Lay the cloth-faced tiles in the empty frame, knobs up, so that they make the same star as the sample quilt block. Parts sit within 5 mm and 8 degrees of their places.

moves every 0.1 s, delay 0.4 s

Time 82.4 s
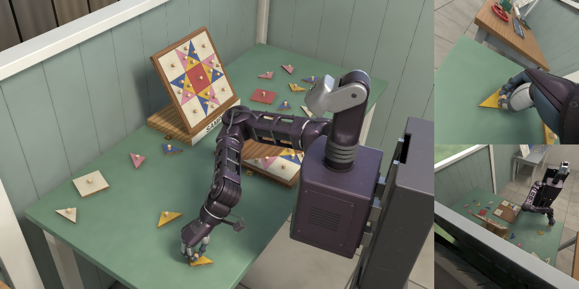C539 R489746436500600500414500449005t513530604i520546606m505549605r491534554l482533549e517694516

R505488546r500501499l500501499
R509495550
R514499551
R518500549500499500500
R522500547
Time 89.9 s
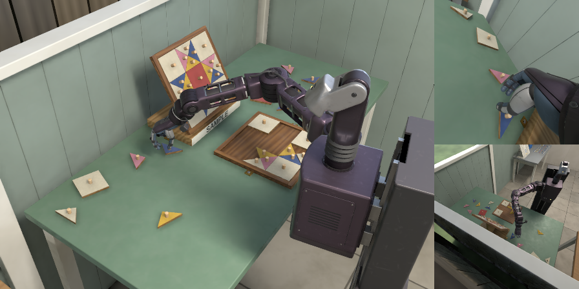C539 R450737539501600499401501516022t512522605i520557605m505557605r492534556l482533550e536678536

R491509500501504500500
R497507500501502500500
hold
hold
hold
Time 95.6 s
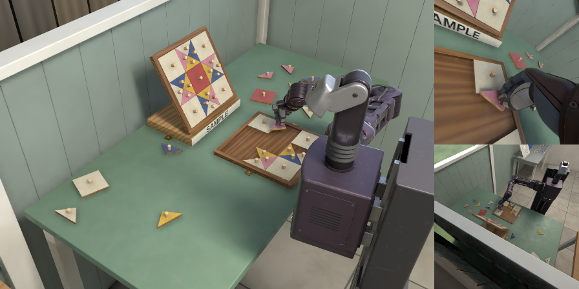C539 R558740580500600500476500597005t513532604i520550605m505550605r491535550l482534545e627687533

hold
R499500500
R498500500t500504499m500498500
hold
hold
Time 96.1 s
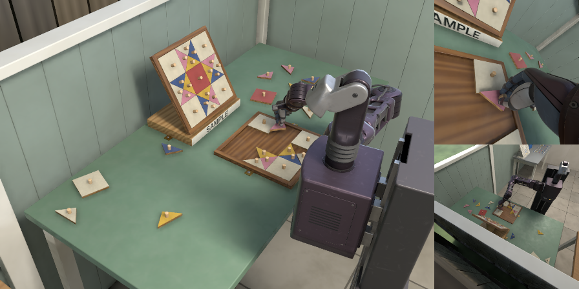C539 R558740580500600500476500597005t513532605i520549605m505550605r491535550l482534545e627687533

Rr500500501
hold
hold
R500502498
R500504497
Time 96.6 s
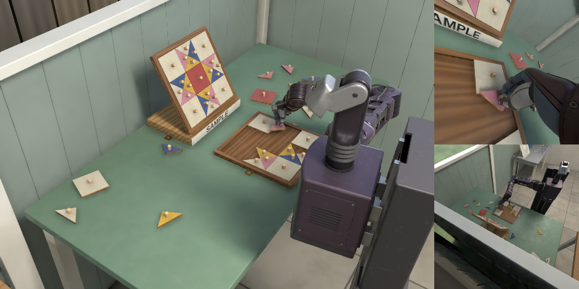C539 R557740581500600500476500597005t512532605i520549605m505550605r491534551l482534545e626687533

R500506498
R499507499
R499507499
R499506499
R499505500
R499504501
R499502501
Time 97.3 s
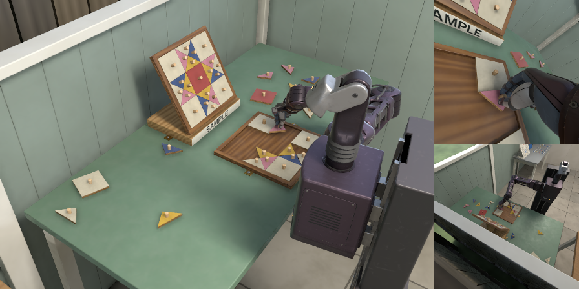C539 R557743580500600500476500597005t512532605i520549605m505550605r491534551l482534545e626687534

R499501500
hold
hold
Rt501503499i499499500
Rt500501500i500499500m500499500
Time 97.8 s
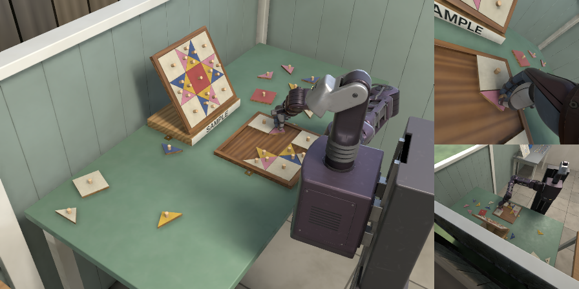C539 R557745581500600500476500597006t512531605i520549605m505550605r491534551l482534545e626686534

Rt500499500i500501500m500501500
R499499500t500497500i500503500m500504500
R499498499t500495500i500506500m500506500
R499496499t500490499i500509500m500509500r500500502l500500501
R500490499t500493499i500504500m500504500l500499503
R499485498m500501500l500499503
R494482493500496500500r500500502l501499503e502503498
R486482485500491500500
R476487474500487500500r500500502
R467495463500485499500
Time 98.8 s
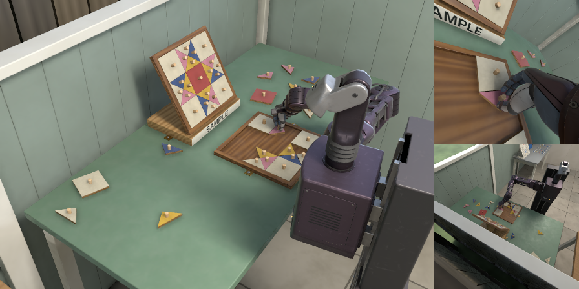C539 R557742581500600500476500597022t512522604i520557605m505558605r491534552l482533547e626686534

R463499459500484500500
R463500459500483500500r500499501
R464500459500483500500
R464500458499483500500
R463500457499483500500
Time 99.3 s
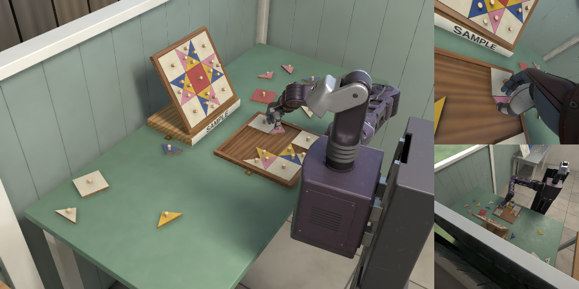C539 R547736568500600500458500591022t512522604i520556605m505557605r491534555l482532550e623685536

R463500458500483500500
R463500458500483500500
R464500458499483500500
R464500458499483500500
R464500458500483500500
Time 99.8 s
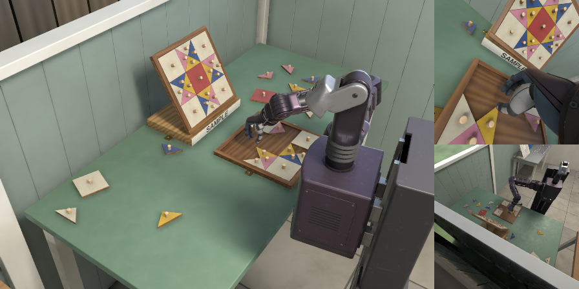C539 R528736547500600500432500574022t512522604i520556605m505557605r491533556l482532550e608681545

R463499458500483501500
R463499458500483501500
R464500459499483500500
R464500459499483500500e447480494
R465500459500483500500e447479490
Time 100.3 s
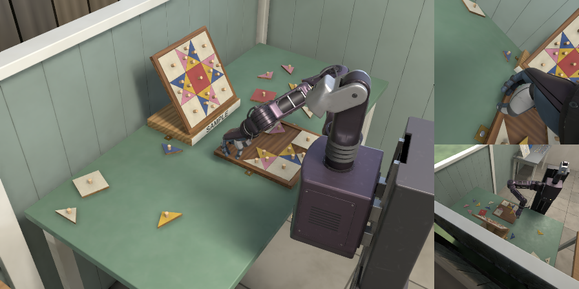C539 R511737527501600500415500553022t512522604i520556605m505557605r491533556l482532550e588678549

R464498459501483501500e448486485
R465500458500483500500e453495484
R464499458499483500500e455496481
R464499458499484501500e459498480
R465500459500484501500e460498476
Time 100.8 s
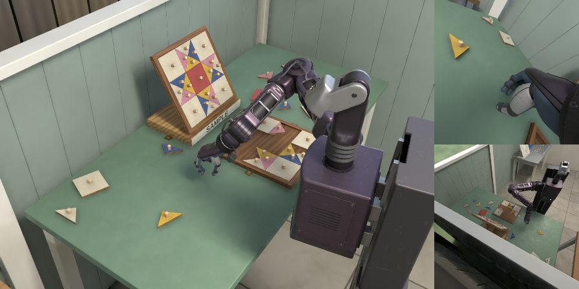C539 R491737504501600500402500521022t512522604i520556605m505557605r491533556l482532550e555672546

R468503462500483501500
R473506468500483501500
R481508477499487501500
R488510486499491501500
R494509493500495500500
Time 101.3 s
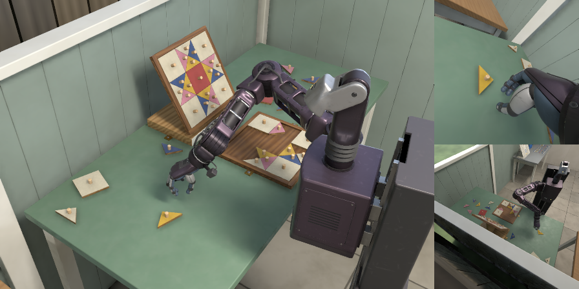C539 R472737482501600501400501491022t512522604i520556605m505557605r491533556l482532550e533670534

R498506497500498500500
R500503499
hold
R501500499
hold
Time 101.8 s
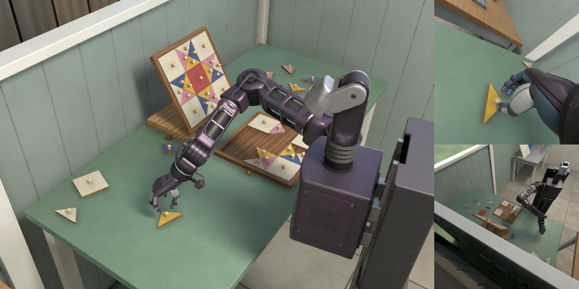C539 R465741474500600500404501473022t512522604i520556605m505557605r491533556l482532550e527673529

Rt500504500i500495500m500495500
R501504499
R501509500i500495500m500495500
R501511500t500503500i500495500m500495500
R501509499t500503500i500495500m500495500
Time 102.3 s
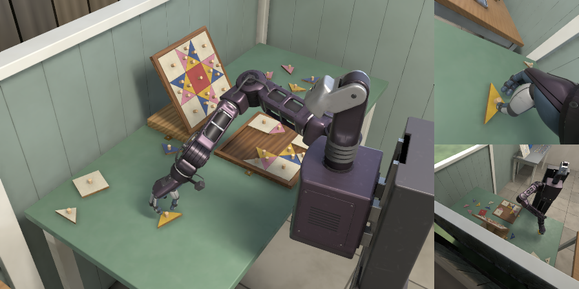C539 R465742474500600500404500473022t512522604i520556605m505557605r491533556l482532550e527674529

R501506499t500503500i500495500m500495500
R500503499t500504501i500494500m500495500
Rt500500501i500494500
Rt500504499i499498499m500498499r500500499
R501496499t501507497i499499498m500498498r500500498l500501498
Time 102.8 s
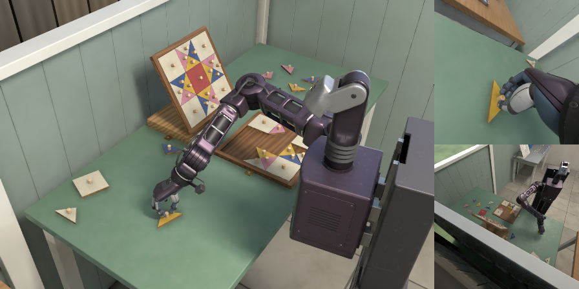C539 R465746474500600500404500473008t513527604i520548606m505548605r491533556l482532550e527677529

R502490499t501509497i499499498m500497498r500500497l500500498e500490499
R504481503500501500500t501510498i499495499m500495499
R509474508500504500500t500508498r500500498l500500498
R519474519500508500500r500500498
R529479528501512500500
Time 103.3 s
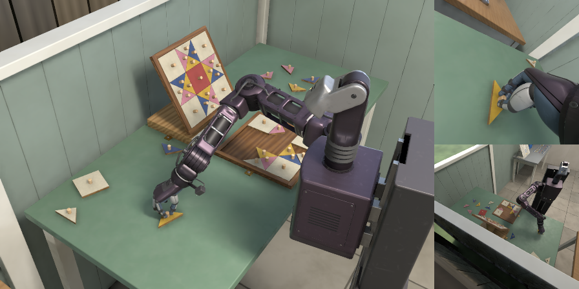C539 R465746474500600500404500473005t513528604i520546605m505546605r491533554l482533549e527675529

R537488536501514500500
R541495540500515500500r500501499l501501499e547498527
R542499541500515500500
R542500541500515499500
R542501542500515499500
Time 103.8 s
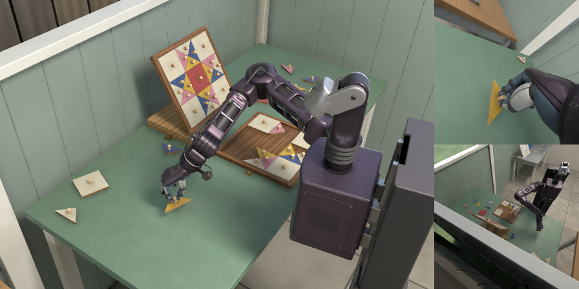C539 R474735483500600500401500486004t513528605i520545606m506546606r492533551l482533546e540670538

R542500542501515499500r500501499
R542500542501515499500
R542500541500514499500
R542500541500515500500
R542500541501515500500
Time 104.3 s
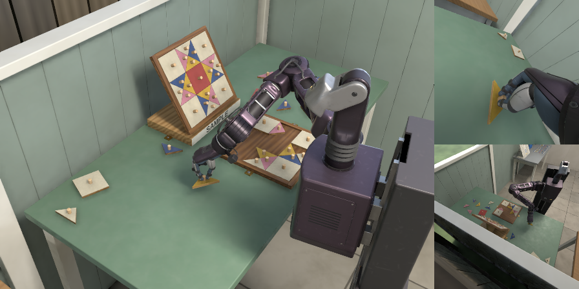C539 R495734506499600499401499513004t513528605i520545606m506546606r492534551l482534545e569672549

R541500541501514499500
R541500542500515499500e558519478
R541500542500515499500e554520476
R540499541500515500500e548521473
R541499542501515499500
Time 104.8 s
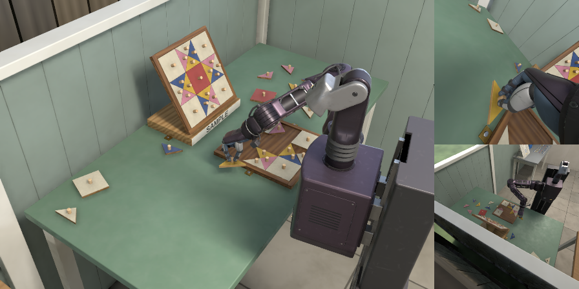C539 R517735528499600500408499538004t513528605i520545606m506546606r492535550l482534545e603679546

R540500541501514500500
R541501541500514499500
R540500541500515499500e523509479
R535502536501515499500t501508498m499495497
R529505530501514500500
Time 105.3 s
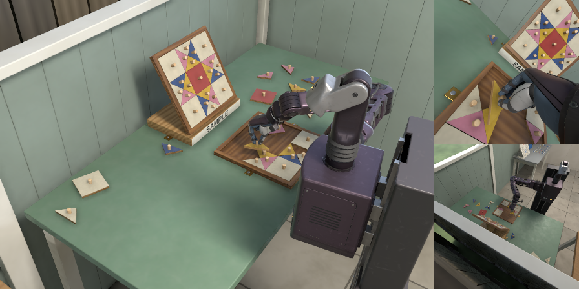C539 R539734550500600500421500561004t513528605i520545606m506546606r492535550l482534545e627688533

R519508521501512500500
R511510512501509500500
R505509505500505499500
R501507501
R499505500
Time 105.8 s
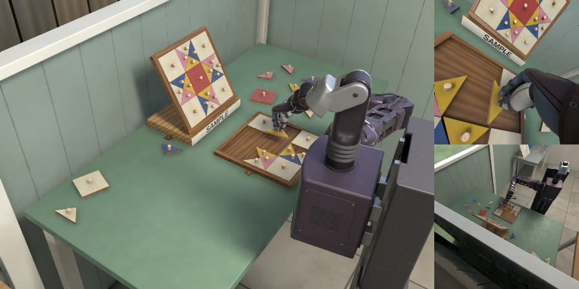C539 R557736569499600500439500579004t513528605i520545606m505545606r492535550l482534545e634691525

R499502499501500500500
R499500499
hold
hold
R498501501500498500500
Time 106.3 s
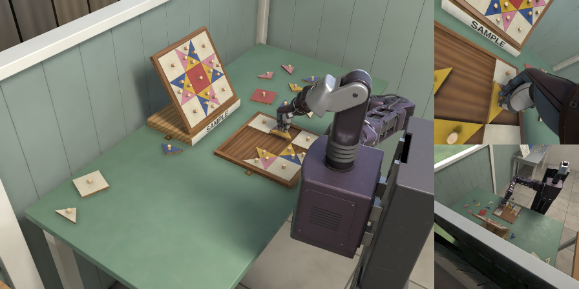C539 R559740571500600500444500583004t513528605i520545606m505545606r492535550l482534545e634691525

R497503502500497500500
R498504501
R498504500
R499504499
R499505499
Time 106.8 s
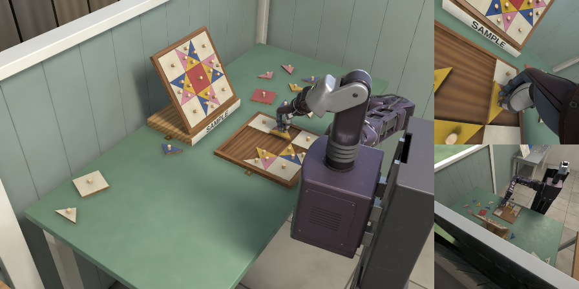C539 R559740572500600500443500582004t513528605i520545606m505545606r492535550l482534545e634691525

R499506499e500505499
R499506499m500497499
R500504500
R501503501
R500503501
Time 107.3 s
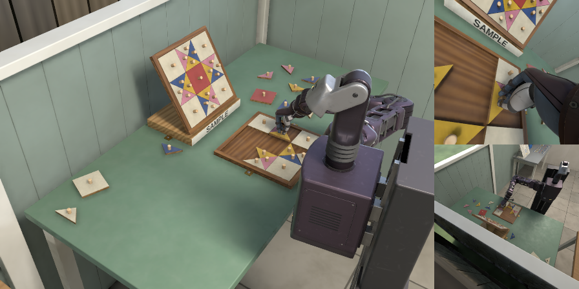C539 R558743572500600500442500581004t513528605i520545606m505545606r492535550l482534545e634691526

hold
hold
Rt500507498i499497499m500497499
Rt500502500i500499500m500499500
R499500499t500499500i500501500m500501500
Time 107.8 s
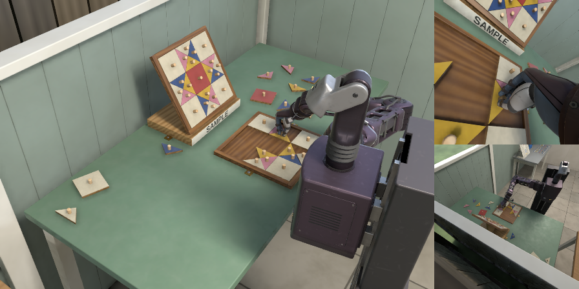C539 R559745572500600500442500581004t513528605i520544606m505545606r492535550l482534545e634692526

Rt500497500i500504500m500503500
R499499499t500495500i500505500m500505500
R499496500t500491499i500514499m500513499r500500502l500500501
R499490500t500494499m500510499l500499502
R500485501t500499499i500511499m500506499l500498503
R501481508500499500500t500502500i500503499r500500502
R503482518m500499500l500500501
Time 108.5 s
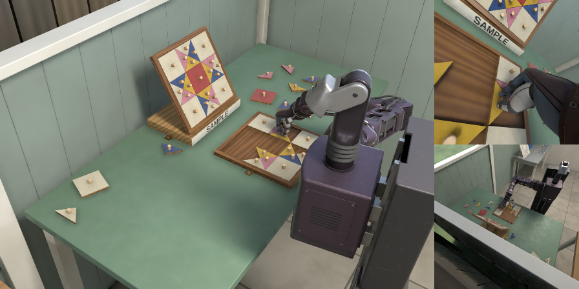C539 R559744572500600500442500581015t513522605i520549607m505551606r492535550l482534545e634692526

R505488535500498500500r500500502l500500501e491495510
R507495549500498500500t500501500l500500501e485496515
R509499556500498500500e480495519
R510500556501498499500r500499501l500500501e477493520
R509500555501497500500e473492521
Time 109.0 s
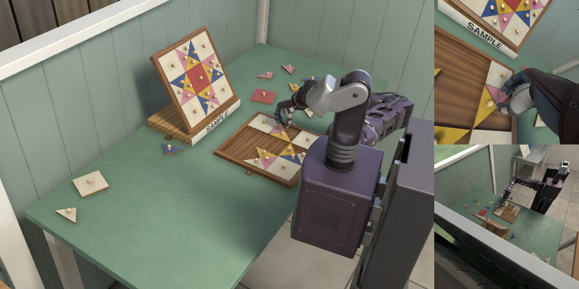C539 R560737580500600500441500581023t512521605i520557605m505557605r492535553l482533548e633690528

R509500554501497500500
R508503551501498500500r500500501
R507506543501498499500
R506508531
R504509520502499499500
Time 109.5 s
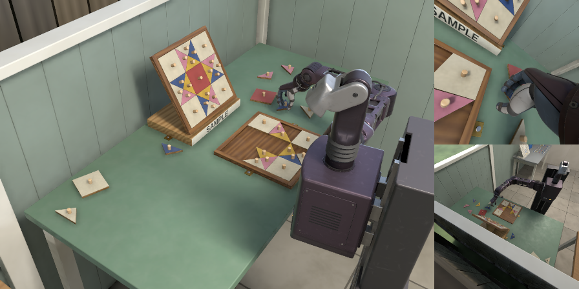C539 R565737609499600499437501577022t513522604i520557605m505556605r492534555l482532550e619686538

R502508510
R501506503
hold
hold
hold
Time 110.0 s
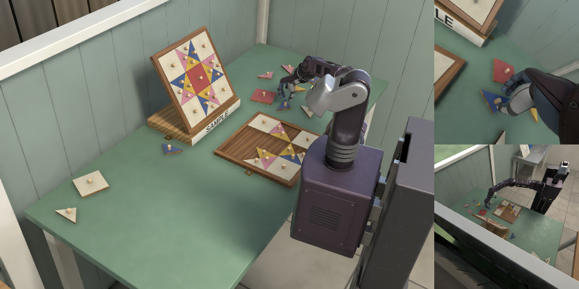C539 R567741624500600499435500576022t513522604i520557605m505556605r492534556l482532550e603681546

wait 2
R499499497
hold
R499498497
hold
R500499497
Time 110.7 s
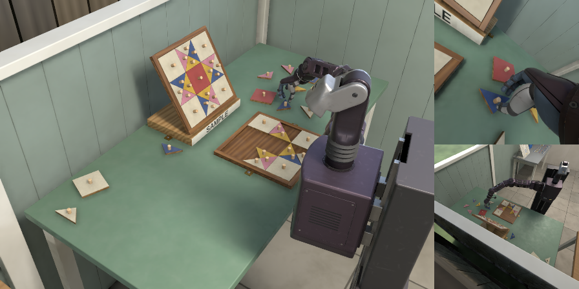C539 R567742624500600500435500576022t513522604i520557605m505556605r492534556l482532550e602681546

Rt500505500i500495500m500496500
R500504498
R500508498t500505500i500495500m500495500
R500510498t500505500i500495500m500495500
R500508498t500504500i500495500m500495500
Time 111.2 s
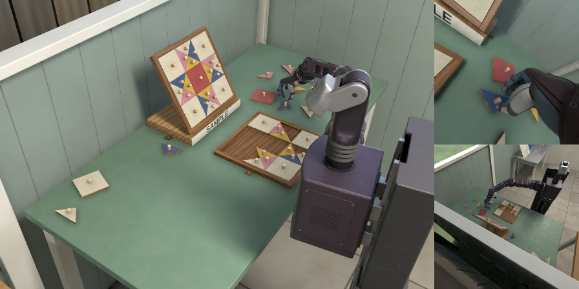C539 R567742624500600500435500576022t513522604i520557605m505556605r492534556l482532550e603681546

R500505498t500504500i500495500m500495500
R500503497i500495500m500495500
Rt500503499i500499499m500499499
R499499498t501507498i499498499m500498499r500500498l501501499
R499495498l501500498
